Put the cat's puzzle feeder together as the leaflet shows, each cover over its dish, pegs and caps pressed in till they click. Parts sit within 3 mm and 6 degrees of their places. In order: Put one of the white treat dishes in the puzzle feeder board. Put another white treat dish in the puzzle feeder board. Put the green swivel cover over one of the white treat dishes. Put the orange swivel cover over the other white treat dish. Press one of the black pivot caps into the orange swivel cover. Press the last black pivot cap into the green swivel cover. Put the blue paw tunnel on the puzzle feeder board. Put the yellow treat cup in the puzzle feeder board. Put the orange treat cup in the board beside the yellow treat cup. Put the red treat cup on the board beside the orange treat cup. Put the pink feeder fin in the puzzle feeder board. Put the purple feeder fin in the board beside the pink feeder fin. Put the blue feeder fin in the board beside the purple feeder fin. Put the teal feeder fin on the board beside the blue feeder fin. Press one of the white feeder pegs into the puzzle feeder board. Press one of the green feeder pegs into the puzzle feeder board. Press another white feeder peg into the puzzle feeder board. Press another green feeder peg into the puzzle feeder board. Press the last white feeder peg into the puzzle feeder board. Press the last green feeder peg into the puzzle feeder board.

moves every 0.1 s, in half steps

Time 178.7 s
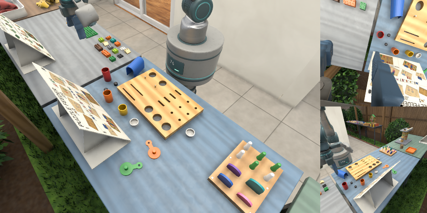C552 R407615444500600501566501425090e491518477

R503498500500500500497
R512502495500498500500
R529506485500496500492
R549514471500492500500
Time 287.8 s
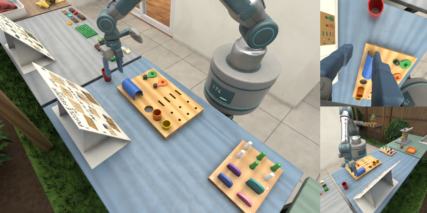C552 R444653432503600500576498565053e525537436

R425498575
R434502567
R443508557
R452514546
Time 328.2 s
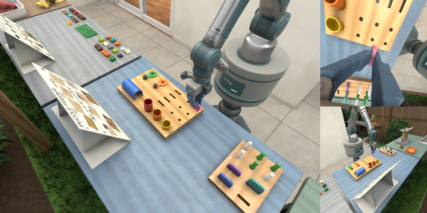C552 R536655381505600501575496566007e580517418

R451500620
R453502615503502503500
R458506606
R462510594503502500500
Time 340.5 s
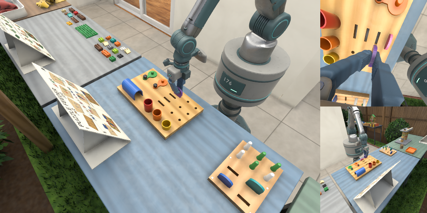C552 R518660404502600499576499565007e569519429

R472520552
R481526536
R490526518
R498522506
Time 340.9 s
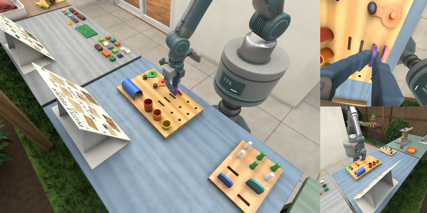C552 R515665410501600500577499564007e564522432

R502514501
R503506500
hold
hold
hold
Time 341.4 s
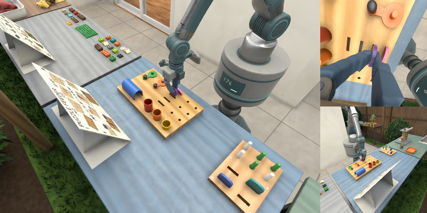C552 R515667410501600500577499564007e563523431

R502498501
hold
R503498500
hold
hold
R503498500
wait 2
R501504498
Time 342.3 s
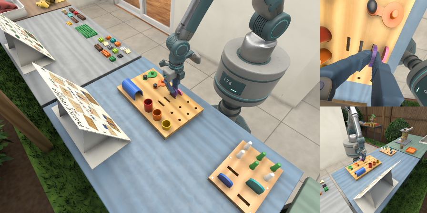C552 R515667410501600500577499564007e562523431

R501508498500502497500
R502508501
R502506501
R503506500
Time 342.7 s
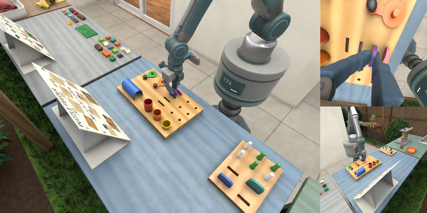C552 R515669410502600500577498564007e561524430

R503506500
R502508501
R502512501
R503516500
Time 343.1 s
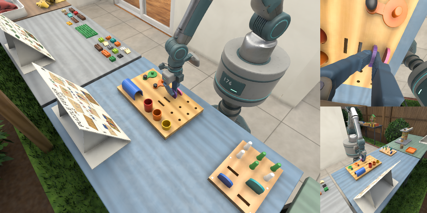C552 R515672410502600500577498564007e559526430

R503516500
hold
hold
R503500500500500500509
